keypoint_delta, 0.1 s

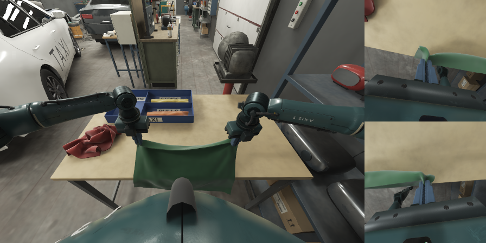R 219 451 327, 0 100 7, 99 -1 15, 3. L -182 448 332, -1 100 -6, 100 1 0, 5. Base. Head 0 45. Camera 627, 0 71 71, 100 0 0

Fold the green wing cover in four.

R500505528504498512496498510 L500504528495500511504500511 B500500500
